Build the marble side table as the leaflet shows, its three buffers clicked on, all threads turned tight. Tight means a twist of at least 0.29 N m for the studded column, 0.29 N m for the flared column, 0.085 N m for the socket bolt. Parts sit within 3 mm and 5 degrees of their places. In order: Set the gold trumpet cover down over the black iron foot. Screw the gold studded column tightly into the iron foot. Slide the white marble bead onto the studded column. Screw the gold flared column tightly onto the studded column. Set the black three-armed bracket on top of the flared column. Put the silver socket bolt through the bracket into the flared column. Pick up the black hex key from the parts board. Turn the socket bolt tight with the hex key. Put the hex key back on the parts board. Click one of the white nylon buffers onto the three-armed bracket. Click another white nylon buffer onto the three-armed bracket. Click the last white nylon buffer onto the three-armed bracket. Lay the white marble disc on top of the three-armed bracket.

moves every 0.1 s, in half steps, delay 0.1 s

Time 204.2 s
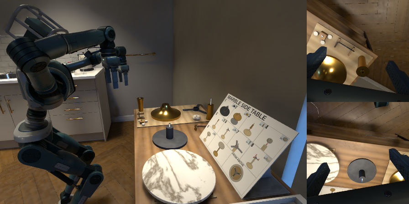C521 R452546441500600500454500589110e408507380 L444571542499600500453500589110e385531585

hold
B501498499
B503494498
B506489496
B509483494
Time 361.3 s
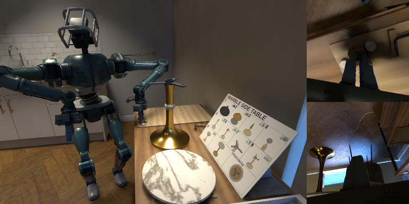C521 R395610423511582444598500518000e326530432 L474631516500600500541500591008e516546570

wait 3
L500492500
L501478499
L509458492500502500500
Re500500500 L514440483500506500500e498472510
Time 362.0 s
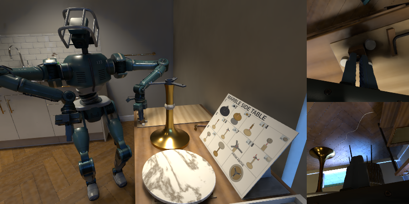C521 R395610423511582444598500518000e326530432 L474627515500600500541500591008e516544572

L524424474500510500500e498464507
L532416467500512500500
L535414461500512500500
L536414457501514499500
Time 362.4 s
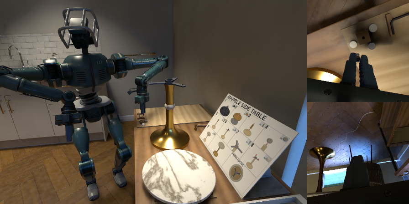C521 R395610423511582444598500518000e326530432 L480610509500600499548501588008e516537573

L536414457501514499500
L537412458500514500500
L537414458500514500500
L537414458500514500500e495462474
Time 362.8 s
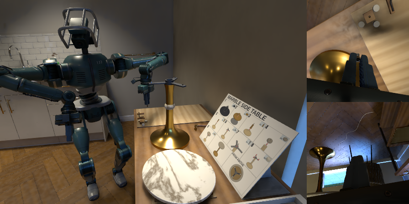C521 R395610423511582444598500518000e326530432 L488591499500600500557500582008e515531569

L537412458500514500500e493462470
L537412458501512499500
L536414460501512499500
L537414458500514500500
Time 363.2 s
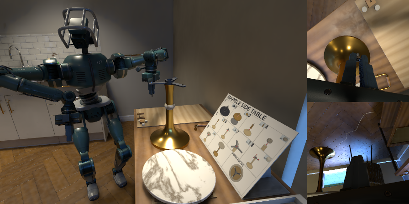C521 R395610423511582444598500518000e326530432 L497571490500600500566500576008e514523562

L536416460500514500500
L537414458500514500500e482460456
L539418457499514499500
L539426454499514499500
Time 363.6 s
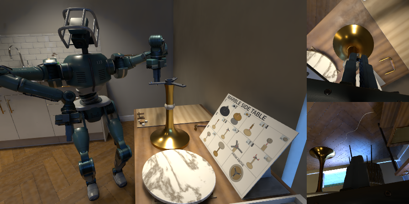C521 R395610423511582444598500518000e326530432 L505552481499600500574501568008e510515552

L546446447500512497500
L550470443500512497500
L545498451499510499500
L535516464500506500500
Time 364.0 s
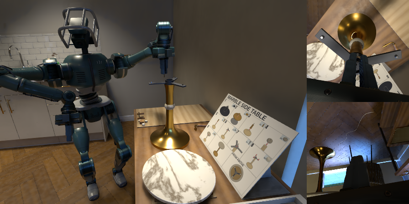C521 R395610423511582444598500518000e326530432 L515542469500600500580500560008e505512538

L520522481
L506520492
L501510499499500499500
hold
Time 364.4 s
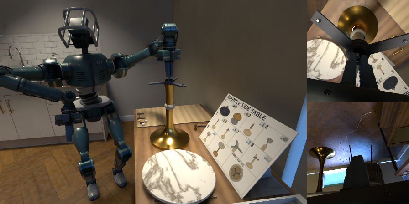C521 R395610423511582444598500518000e326530432 L519546465500600500581500559008e504514535

hold
hold
L500502500
L501504499
L501508499
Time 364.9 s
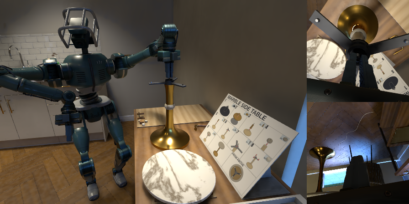C521 R395610423511582444598500518000e326530432 L519546465500600500581500559008e505514536

L501510499
L500510500
L500508500
L500508500
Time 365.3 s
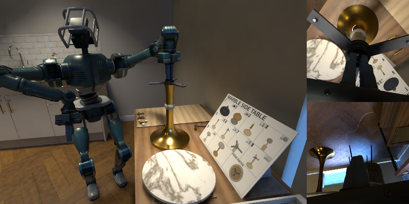C521 R395610423511582444598500518000e326530432 L519548465500600500581500559008e505515536

L500510500
L500508500e500496503
L500500500
hold
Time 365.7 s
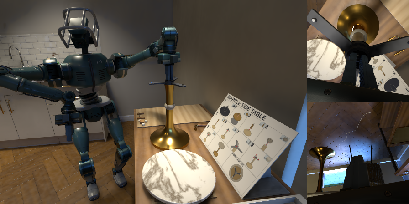C521 R395610423511582444598500518000e326530432 L519549465500600500581500559008e505515536

hold
hold
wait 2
Le503508497
L503500500
